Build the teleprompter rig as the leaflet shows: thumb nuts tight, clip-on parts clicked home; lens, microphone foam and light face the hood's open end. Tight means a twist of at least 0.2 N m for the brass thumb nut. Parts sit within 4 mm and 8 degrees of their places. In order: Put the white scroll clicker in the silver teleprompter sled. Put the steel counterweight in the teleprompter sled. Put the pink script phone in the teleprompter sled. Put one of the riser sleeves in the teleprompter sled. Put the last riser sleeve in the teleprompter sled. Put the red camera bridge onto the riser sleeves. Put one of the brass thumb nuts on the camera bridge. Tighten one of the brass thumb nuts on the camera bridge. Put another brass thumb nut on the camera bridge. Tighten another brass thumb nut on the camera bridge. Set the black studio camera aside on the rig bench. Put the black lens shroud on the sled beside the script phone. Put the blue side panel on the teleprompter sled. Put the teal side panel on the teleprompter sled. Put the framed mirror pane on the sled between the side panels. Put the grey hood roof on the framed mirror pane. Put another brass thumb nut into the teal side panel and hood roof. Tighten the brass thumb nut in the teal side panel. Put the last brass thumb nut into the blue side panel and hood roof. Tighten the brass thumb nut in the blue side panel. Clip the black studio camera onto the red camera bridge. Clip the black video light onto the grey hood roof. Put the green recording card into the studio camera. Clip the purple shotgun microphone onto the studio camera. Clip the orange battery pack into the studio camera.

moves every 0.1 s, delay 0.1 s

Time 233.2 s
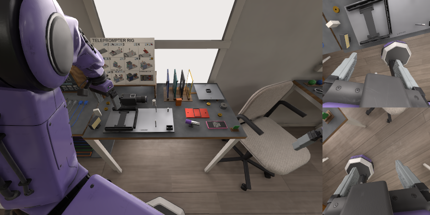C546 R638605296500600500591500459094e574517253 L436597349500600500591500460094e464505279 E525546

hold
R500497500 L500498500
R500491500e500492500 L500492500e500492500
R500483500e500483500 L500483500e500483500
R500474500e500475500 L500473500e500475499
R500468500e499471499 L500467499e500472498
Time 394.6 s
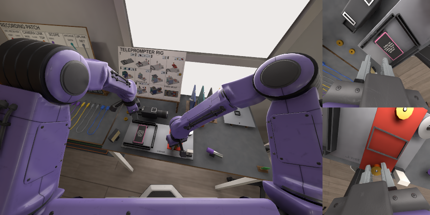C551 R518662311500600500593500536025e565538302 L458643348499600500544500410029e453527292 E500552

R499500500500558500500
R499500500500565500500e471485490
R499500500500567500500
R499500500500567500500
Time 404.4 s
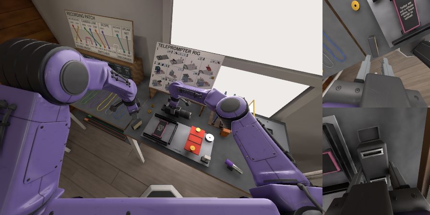C552 R521664379503600507542492590058e560577309 L458643348499600499544500410029e453527291 E500552

R504438497
R516439487
R531449475499500500500
R546466465e563463484
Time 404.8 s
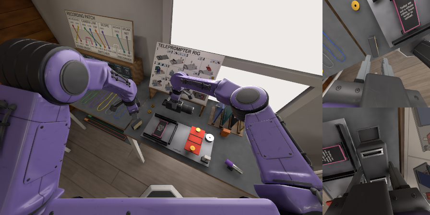C551 R524649378503600508542492590058e566567309 L458643348499600499544500410029e453527291 E500552

R554478459498500501500e566470478
R557485456498500501500e565477473
R558488455498500501500e562480468
R557490454e559487465
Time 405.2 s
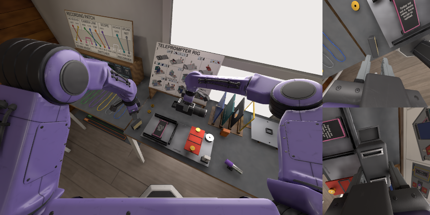C552 R541642366502600506542493590058e586556303 L458643348499600499544500410029e453527291 E500552

R557491455498499500500
R557491455497500500500
R557491455
R558492455
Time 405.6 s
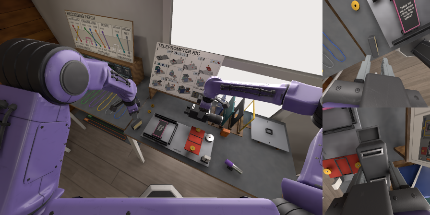C551 R560640352501600505542495591058e606552291 L458643348499600499544500410029e453527291 E500552

R557495455498500500500e547510444
R556503456e544520442
R555512456498500501500
R554519457498500501500
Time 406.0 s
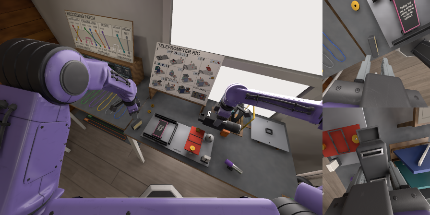C551 R580640337501600503542497591058e624557269 L458643348499600500544500410029e453527291 E500552

R554523458
R552526459498500500500
R550530460498500500500
R548535461498500500500
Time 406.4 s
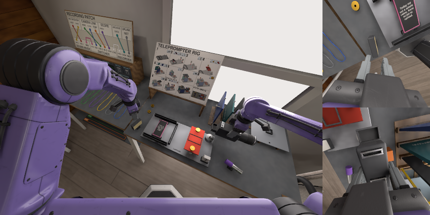C551 R596647326500600502542498591058e631566255 L458643348499600499544500410029e453527291 E500552

R544539464
R533539473
R520535483
R509524492
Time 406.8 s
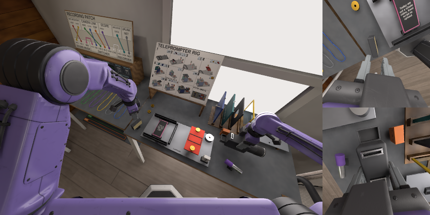C551 R609660315499600501542500591057e633577240 L458643348499600500544500410029e453527292 E500552

hold
hold
hold
hold
